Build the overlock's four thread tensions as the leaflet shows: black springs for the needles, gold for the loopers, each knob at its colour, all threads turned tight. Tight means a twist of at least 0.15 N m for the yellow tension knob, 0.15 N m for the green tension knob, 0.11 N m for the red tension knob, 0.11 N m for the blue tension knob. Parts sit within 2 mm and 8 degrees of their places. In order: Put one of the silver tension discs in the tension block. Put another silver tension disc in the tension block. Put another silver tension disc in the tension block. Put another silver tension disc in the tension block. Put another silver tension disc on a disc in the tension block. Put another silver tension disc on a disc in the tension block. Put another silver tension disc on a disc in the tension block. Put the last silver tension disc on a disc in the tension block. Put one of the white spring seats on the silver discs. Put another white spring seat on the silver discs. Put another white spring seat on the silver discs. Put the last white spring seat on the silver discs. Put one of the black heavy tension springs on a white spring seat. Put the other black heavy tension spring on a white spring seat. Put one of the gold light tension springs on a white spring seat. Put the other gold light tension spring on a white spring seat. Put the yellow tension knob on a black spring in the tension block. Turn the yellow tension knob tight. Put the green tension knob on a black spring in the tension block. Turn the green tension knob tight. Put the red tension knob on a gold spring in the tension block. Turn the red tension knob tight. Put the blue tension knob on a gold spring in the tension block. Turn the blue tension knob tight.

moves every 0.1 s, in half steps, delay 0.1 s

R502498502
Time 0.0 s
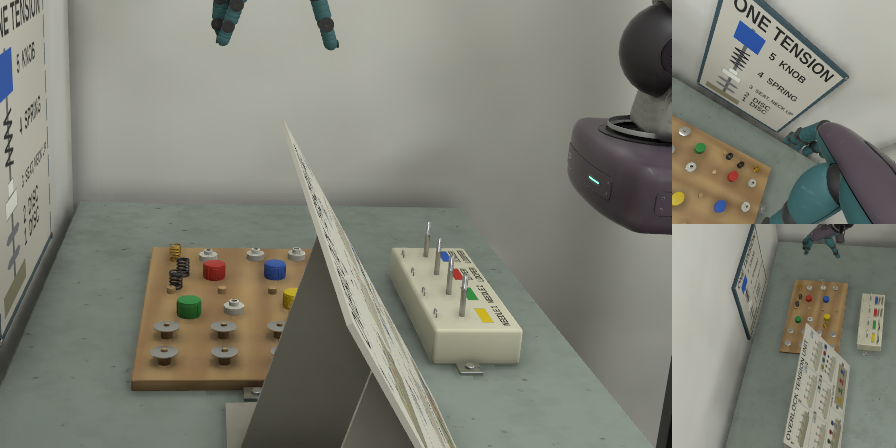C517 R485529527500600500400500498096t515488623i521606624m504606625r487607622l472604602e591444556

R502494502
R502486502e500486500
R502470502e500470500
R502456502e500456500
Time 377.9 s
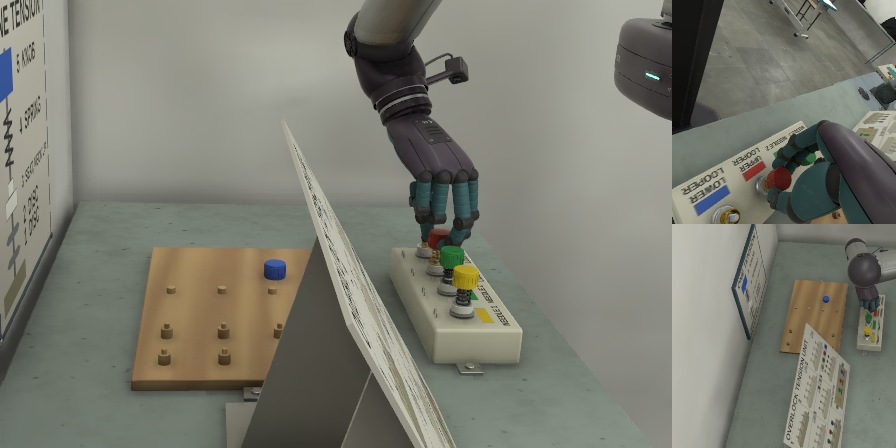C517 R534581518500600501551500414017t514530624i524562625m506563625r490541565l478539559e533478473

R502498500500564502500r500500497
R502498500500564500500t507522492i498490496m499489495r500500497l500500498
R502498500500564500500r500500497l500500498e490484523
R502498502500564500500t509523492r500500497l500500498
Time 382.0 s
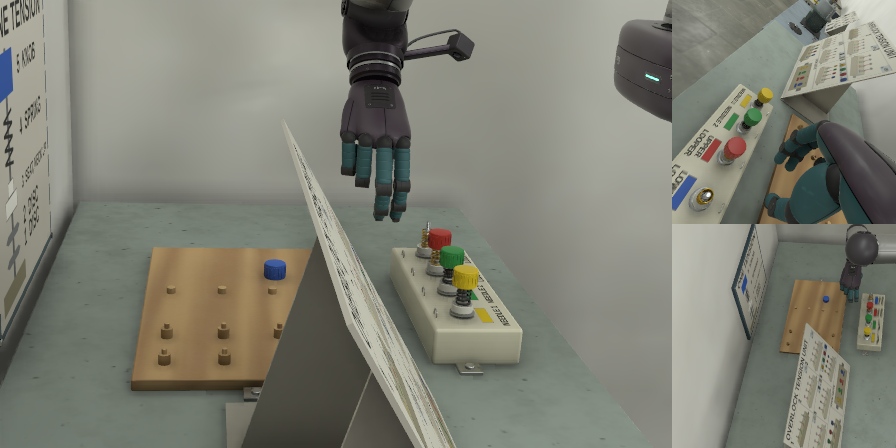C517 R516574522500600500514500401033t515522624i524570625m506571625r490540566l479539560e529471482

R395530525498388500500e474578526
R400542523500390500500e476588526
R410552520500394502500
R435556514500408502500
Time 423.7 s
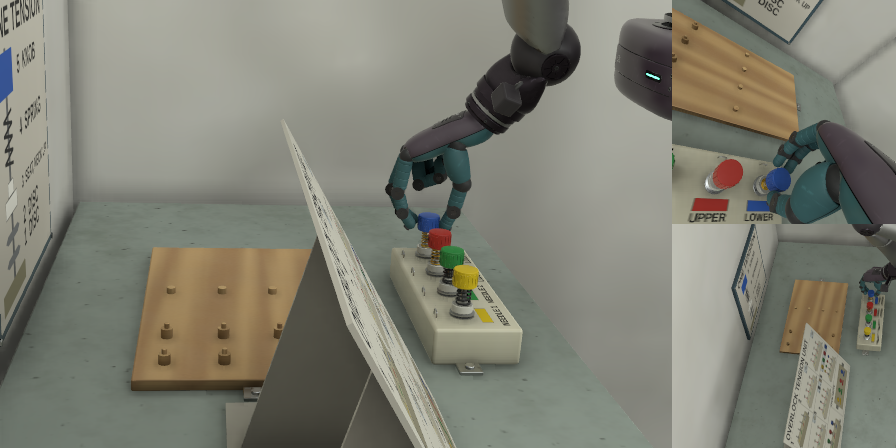C517 R532581534500600501400500508025t514526625i524566625m506567625r490542557l478542551e528457502

R506498499496364500500t501500500r500498503l500500503
R506498501498364500500i499500500r500498503l501499503e481538516
R506498503498364500500t501501500r500499506l501497504
R504500502498364500500r500501504l501498503
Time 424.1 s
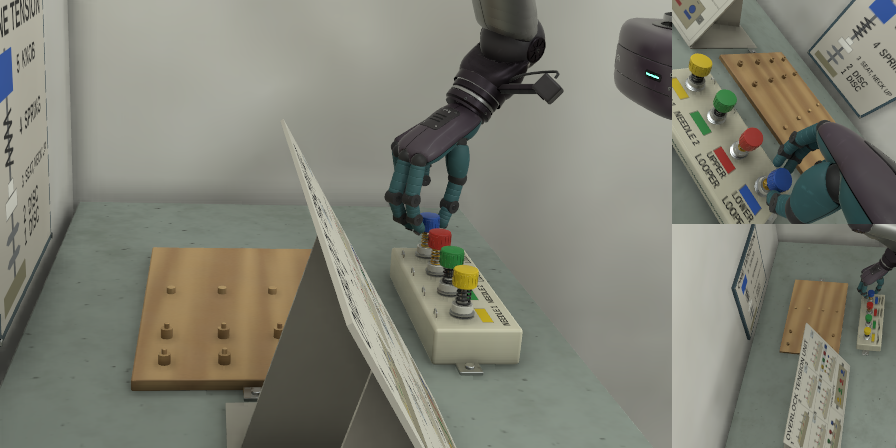C517 R532581533499600501426500433025t515526625i524566625m506567625r490540561l478541554e524463506

R504500502498364498500r500501503l501499503e495536467
R504500502500364500500i500501501r500500502l500500502
R504498502500364500500r500500502l500500502
R502498502500364500500e510530429
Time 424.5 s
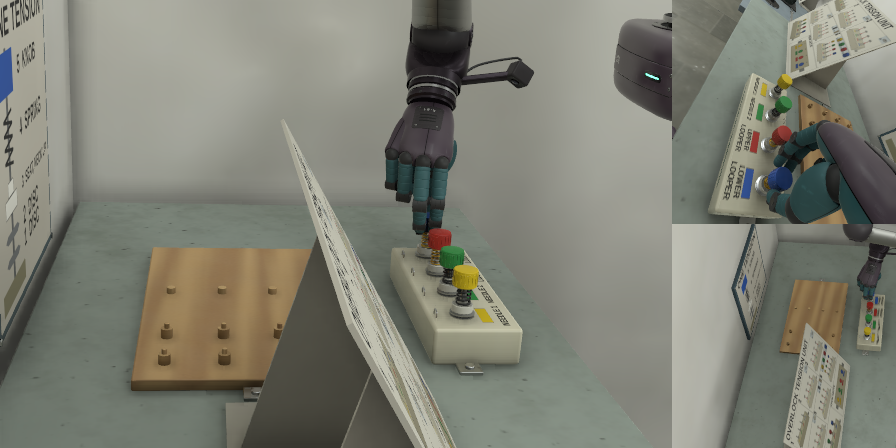C517 R532582533499600500500500400025t515527625i523567626m506567625r490540565l479539558e524468499

R502498502500364498500
R500500502500364498500l500500501
R500500500500364500500
R500500500500364500500
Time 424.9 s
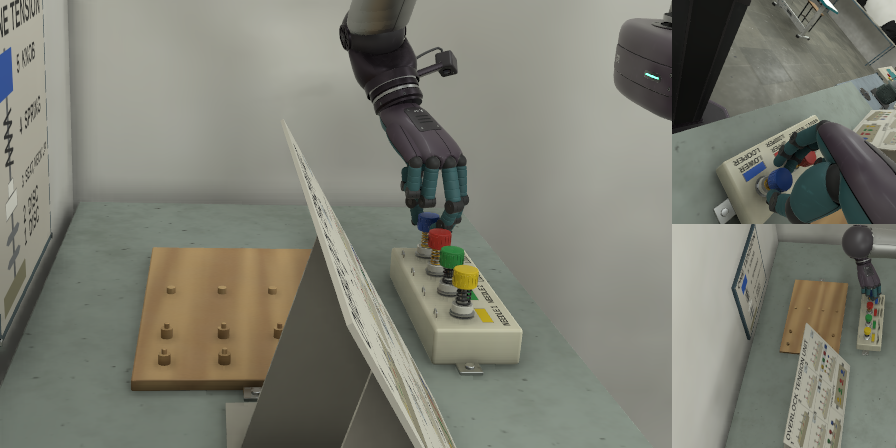C517 R532581533500600500575500434025t515527625i524567626m506567625r490540566l479539559e528472484

R500498500502366500500e560512391
R502498500502366500500
R502498500502394500500
R502498500500438500500
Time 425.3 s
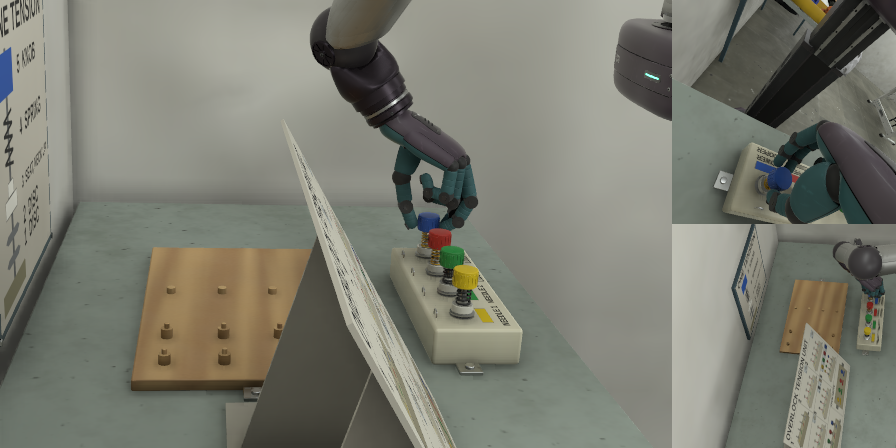C517 R532581533500600500600500510025t515527625i524567626m506567625r490540566l478539560e539473466

hold
hold
hold
R502500502t500502500i500497500
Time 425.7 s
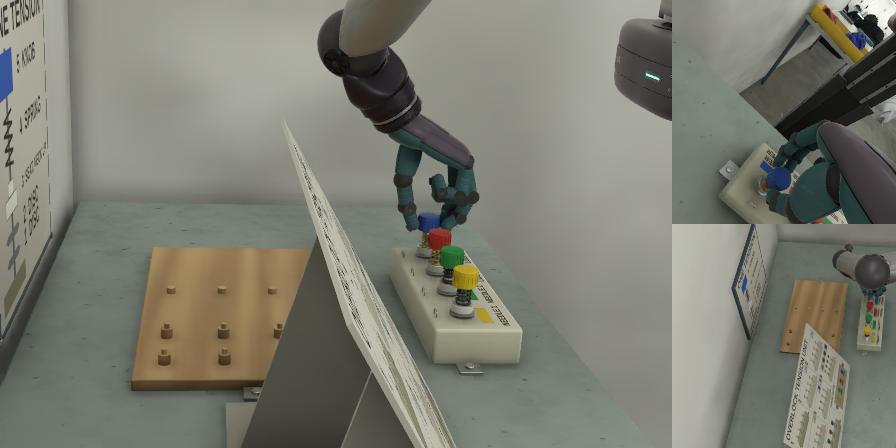C517 R532581533500600499596500527025t515527625i524567626m506567625r490540566l478539560e540473464

R502500502500508500500t500506500i500493500m500496501
R502500502500522500500
R502500502500560500500t500500499i500497500m500495500
R502500502500598500500t501505499i499495499m500498499
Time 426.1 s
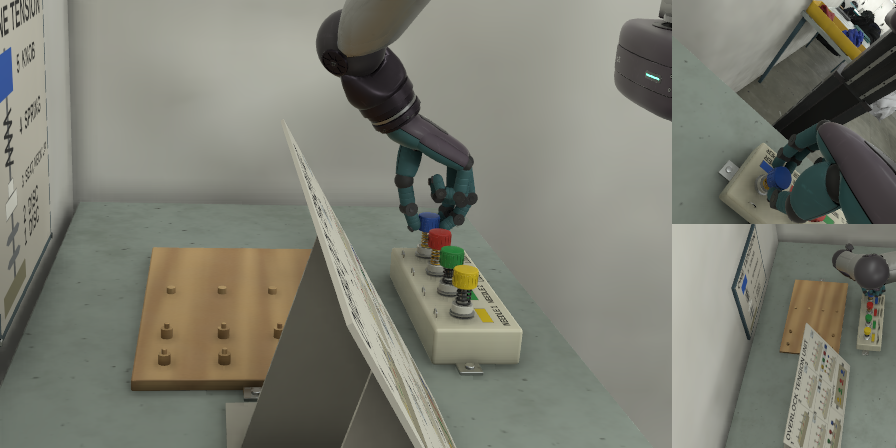C517 R532581533500600500598500519019t515529625i524563626m506563626r490540566l478539560e538473467

R502500504500624500500t502515496i499491497m500495497r500500498l501501498
R502500504498632500500t503523493i498489496m499492496r500500497
R504500502498634500500t505524492i498488496m499491496l501500497
R504498502498636500500t506524492i498487496m499490496r500500497l500500497e462488593
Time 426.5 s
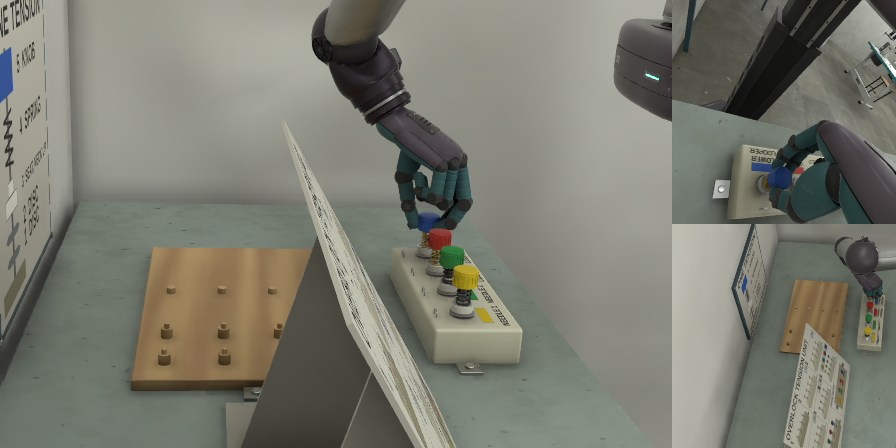C517 R532582533500600501590500457016t513531624i524562626m506562625r490540564l479540558e530473480

R504498502498636500500r500500497
R504498502498636500500r500500497l500500498
R504498502498636500500m500491496r500500497l500501498
R504500500500636500500e495472560
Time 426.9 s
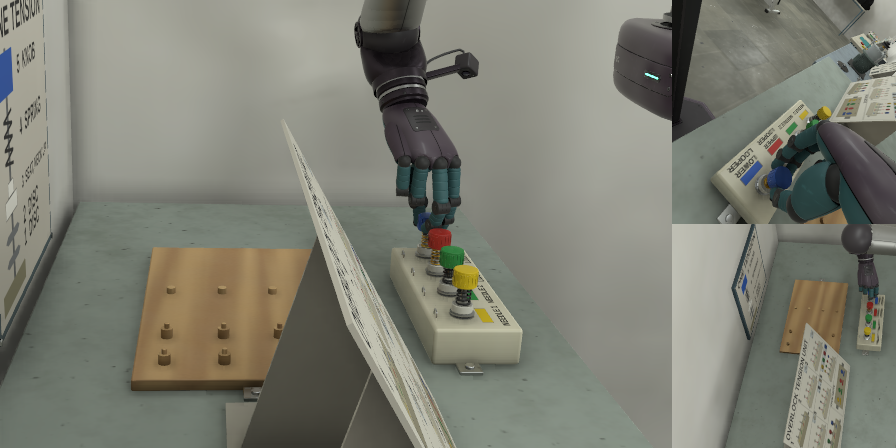C517 R532582533500600500519500402015t513531624i524561626m506561625r490540560l479540555e523469499

R504500500500636500500t507523492m500492496r500501497l500501498
R504498500500636500500
R504498500500636502500t507521493m500492497l500501498e508468525
R504498500500634500500r499501499
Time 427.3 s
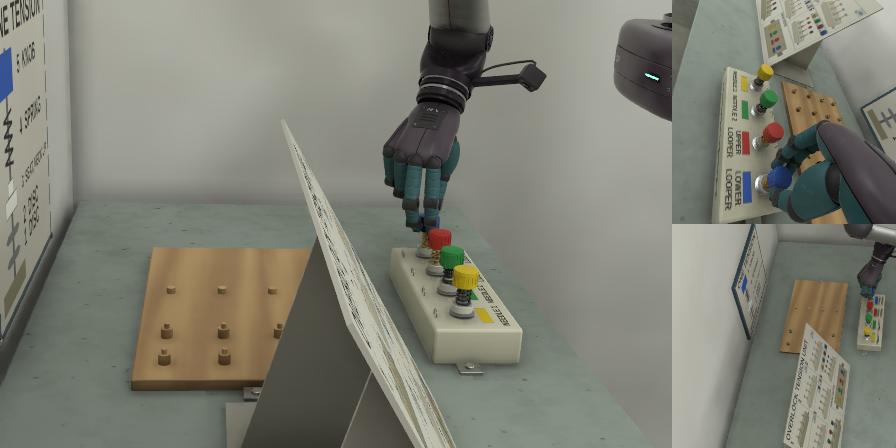C517 R532582533500600500448500414015t513531624i525561626m506561624r490541557l478541553e524465505

R504500498500634500500m499493497
R504500498500634500500i497488496r499501499e521464468
R504500498502634500500
R502498500502630500500
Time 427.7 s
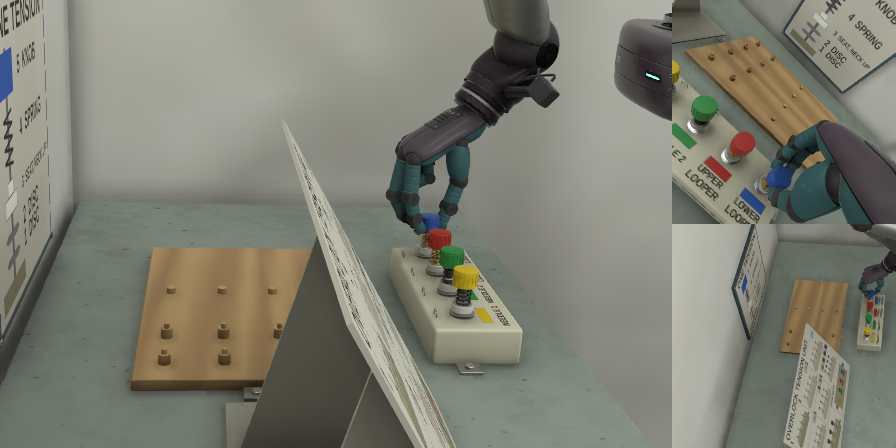C517 R532582534500600499400500490015t514531625i524561626m506560624r490542556l478542551e527457503

R502498500502628500500e550456414
R502498500500626500500
R502500498500614500500i498488495m500495498r500501499
R502500498500596500500
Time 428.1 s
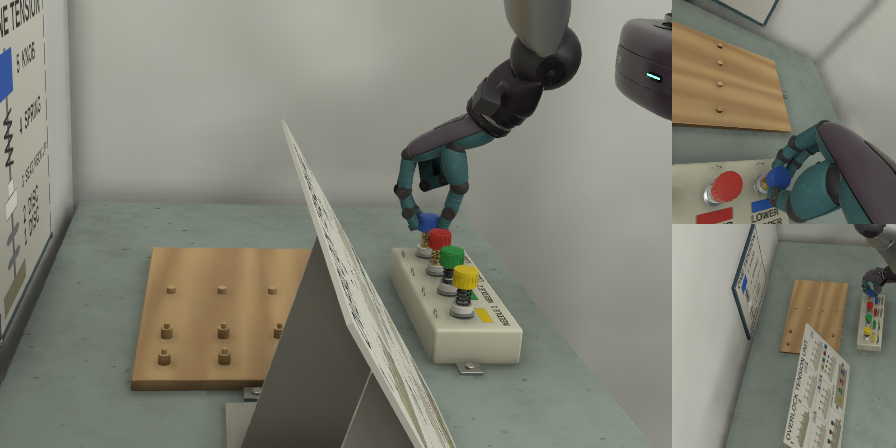C517 R532582534500600500423500563015t515530625i524561626m506559624r489542556l478542551e536450488

R502500500500582500500
R502500500500572500500t505524491i498487495e569522377
R500498498500548500500t505525491
hold
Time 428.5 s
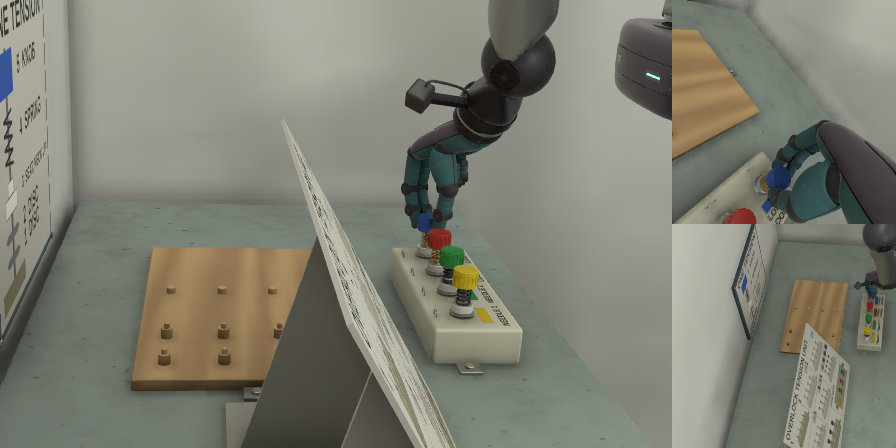C517 R533582534500600500462500593015t515530624i524561625m506560624r490543556l478542551e547451471

R500500500i497486495m500493497
Rt507523492m500492497
hold
Rt505517495i498490497m500495498
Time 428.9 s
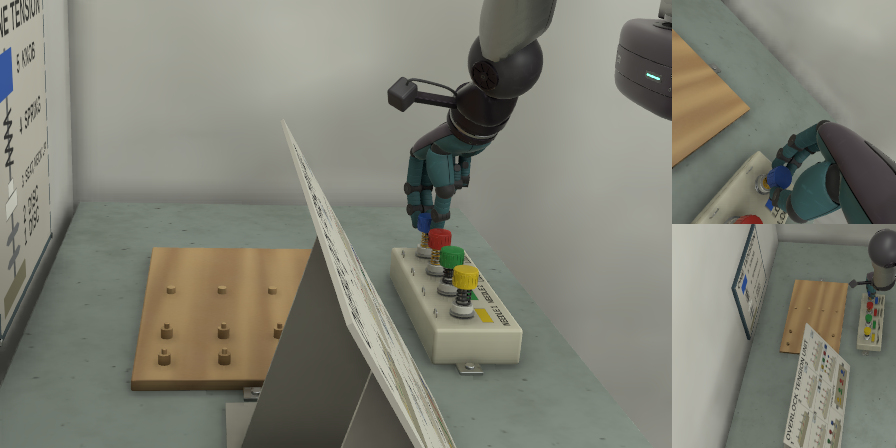C517 R532582533500600500468500595015t513531624i524562626m506561625r490543556l478542551e548452468

R502498502500492500500t502505499i500497499m500498499
R502498504500480500500t500499500i500501500m500501500
R502500504500454500500t500497500i500503500m500503500
R502500504500432500500t500496500i500504500m500505500
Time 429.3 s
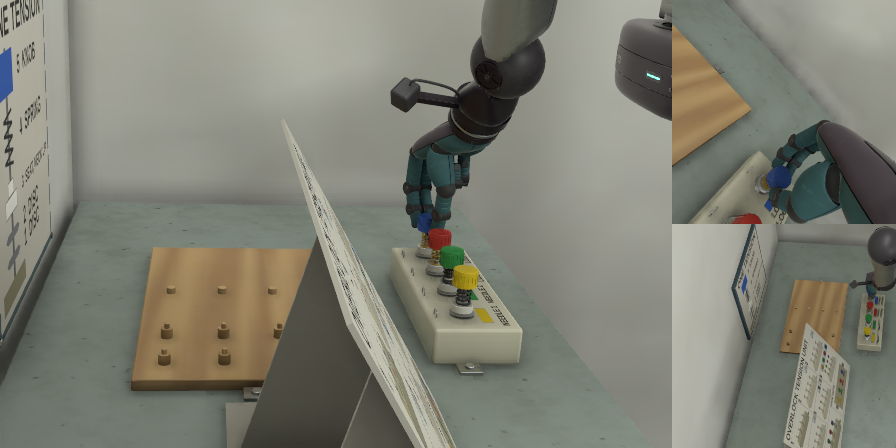C517 R532582533500600501460500592018t513529625i524563626m506562625r490543556l478542551e544450475

R500500500498412502500m500503500
R500500498496396502500
R502500496496386500500
R504500496496380500500t499501499e446542588
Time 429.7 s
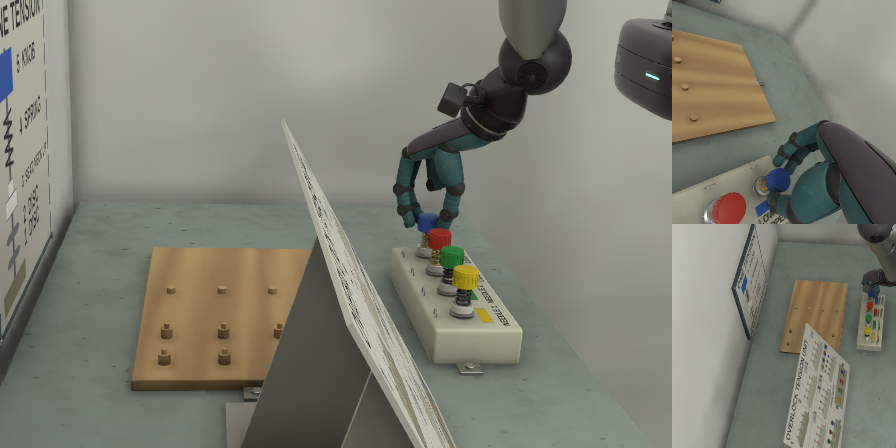C517 R532582534500600501418500557026t514525625i524567626m506565625r490543556l478542551e533451494

R506500497498378500500
R506500499498376502500
R506500501498376502500m500501500r500499502l500499501
R508500503498376500500t501500500e479536538
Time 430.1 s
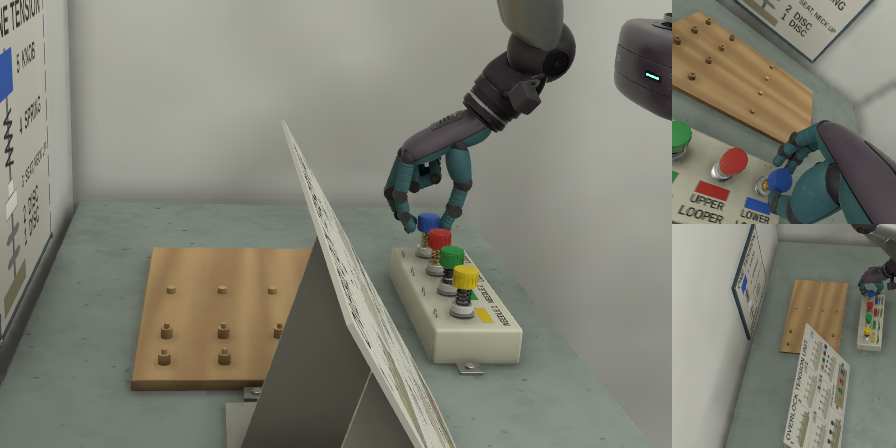C517 R532582533500600501401500486025t513526624i524567626m506565625r490543556l478542551e526458505

R506500505498376500500l500500501e483534513
R506498505500376500500r500500501l501500502
R504498504500376500500r500500502l501499504
R504500504500376500500r500497504l500500503e492532471
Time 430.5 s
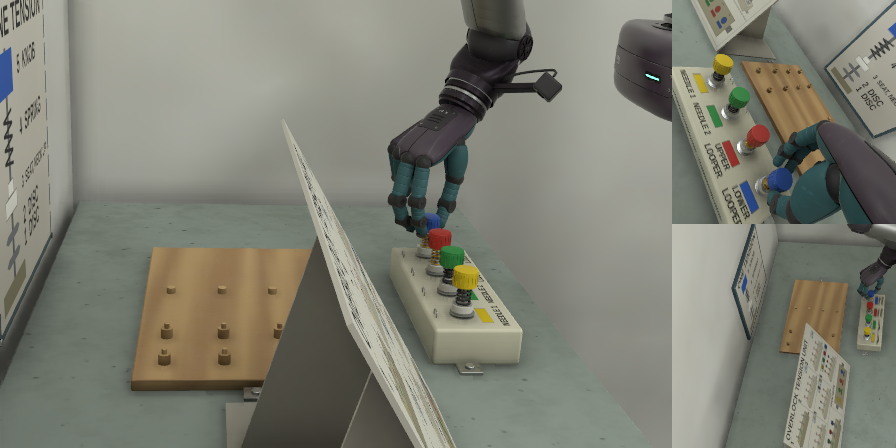C517 R532582533499600500438499422026t514526624i524567626m506566625r490542558l478541553e524464506

R504500502500376498500i499500500r500499506l500500503
R502500502500376498500t501501501l500500502
R502500502500376500500m500501501r500501503
R502500502500378500500t501501500r500500502l500500501e510530433
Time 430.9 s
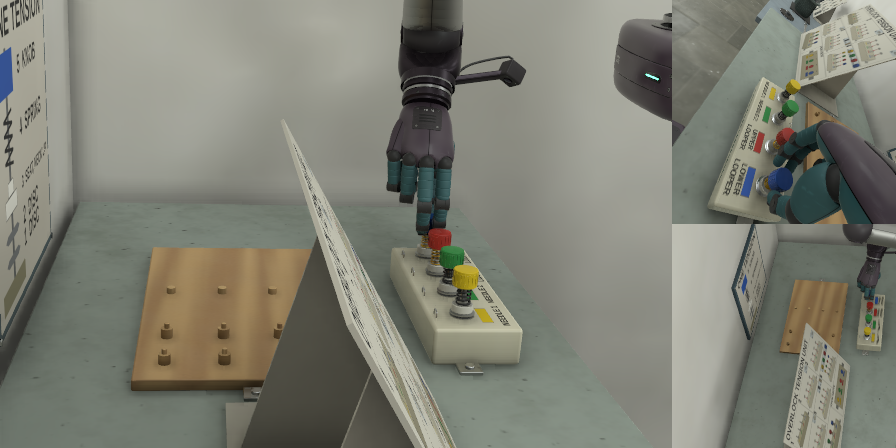C517 R532582533500600500510500400025t514526624i524567626m506566625r490540564l478540557e524469498

R502500502500394500500
R500498502500432500500l501500501
hold
hold
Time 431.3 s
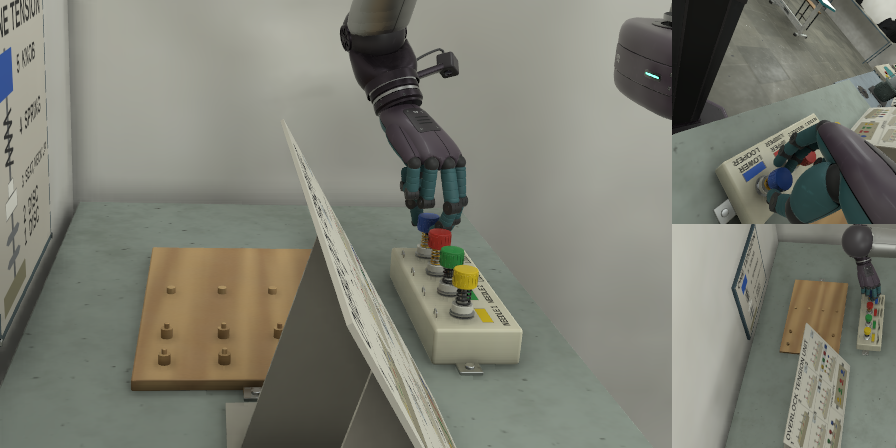C517 R532582533500600499562500422025t515527624i523567626m506567626r490540566l478540558e526472490

Rl500499501
R502500500
R502500500500504500500t500504500i500493499m500494499
R502500500500510500500
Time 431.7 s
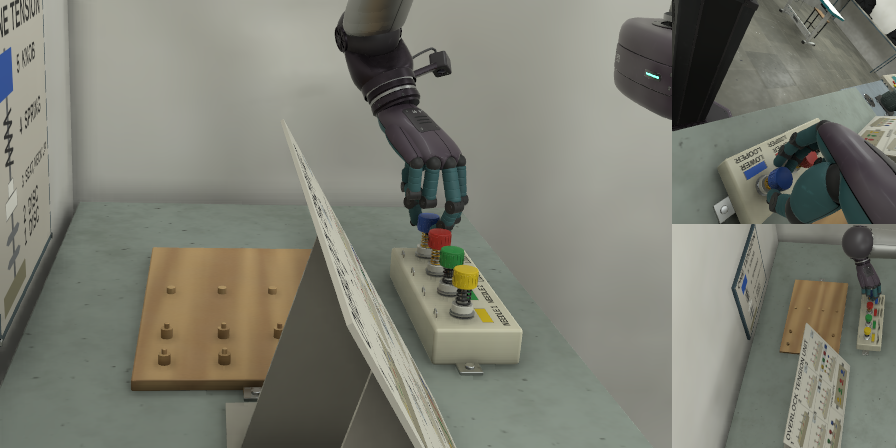C517 R532582533500600499563500423025t515527624i523567626m506567626r490540566l478540559e526472490

R502500500500530500500t500504500i500494500m500495500
R502500500500568500500i500499500m501500500
R502500502500594500500t502511497i499496498m500496498r500500498l501500499
R502498502500592500500t503520493i498492496m500492496r500500497l501500497
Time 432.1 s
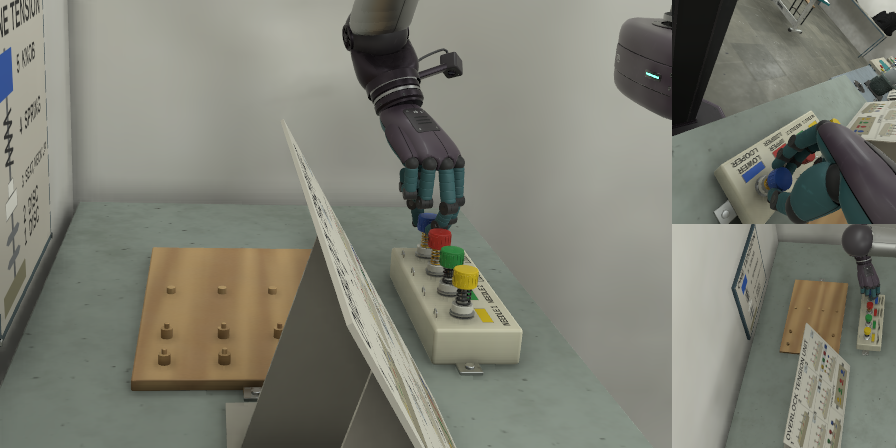C517 R532582533500600500548500412019t514528625i524562626m506562625r490540566l478539559e525471493

R504498502500578500500t505522492i498490496m499491496r500500497e495488538
R504498500500570500500t506522493i498489497m499490496r500500497l501500498
R504498500500566500500t507521493r500500497l501501498
R502498500500566500500l500500498
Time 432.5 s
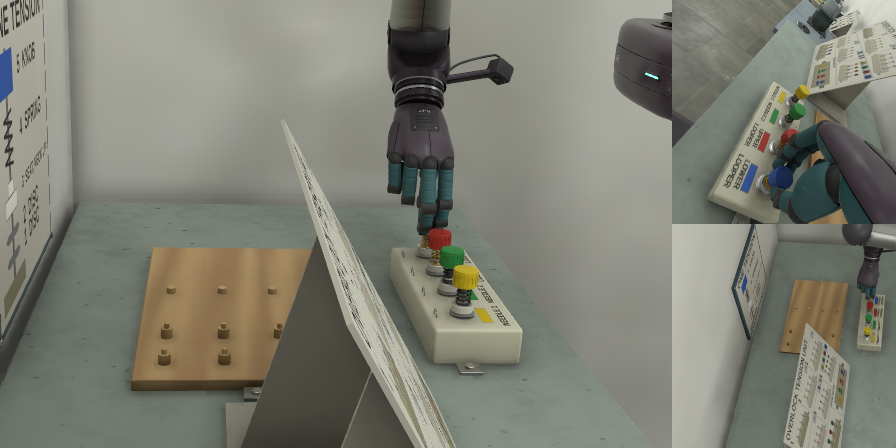C517 R532582533500600500498500400015t512531624i523562625m506562625r490540562l479539556e523468500

R502498500500566500500t508521493r500500497l500500498
R502498500500566502500
R504498500500560502500t509522493r500501497l500501498e503488514
R504498500500546500500
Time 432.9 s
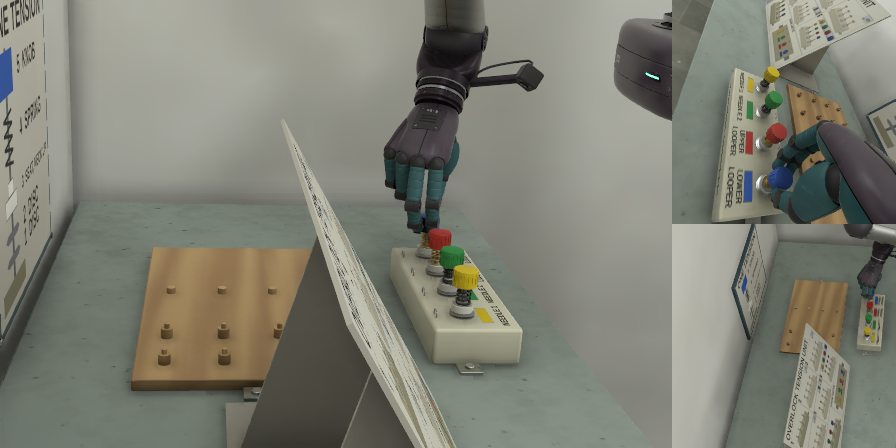C517 R532582533500600500459500409015t511531624i523561625m506562625r490540559l479540554e523465505

R502498500500532500500
R502498500500524500500t511522492r500501499l500501499
R502498500500522500500
R502498500500522500500
